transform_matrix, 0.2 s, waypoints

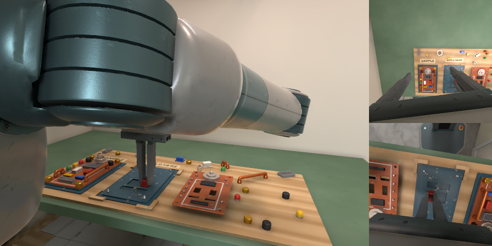R 484 -146 31, 0 0 -100, 16 99 0, 13. L 680 20 269, 0 0 -100, 0 -100 0, 128. Base. Camera -135 -332 328, 97 13 -20, 14 -99 3
right matrix: -0.987 0.158 -0.003 0.484 0.158 0.987 0.001 -0.146 0.003 0.000 -1.000 0.031; gripper: 0.013
left matrix: 1.000 0.000 -0.002 0.680 0.000 -1.000 0.002 0.020 -0.002 -0.002 -1.000 0.269; gripper: 0.128
base: 0.000 0.000 0.000

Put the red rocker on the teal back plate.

right matrix: -0.987 0.158 -0.003 0.483 0.158 0.987 0.001 -0.147 0.003 0.000 -1.000 0.028; gripper: 0.000
left matrix: 1.000 0.000 -0.002 0.679 0.000 -1.000 0.001 0.020 -0.002 -0.001 -1.000 0.269
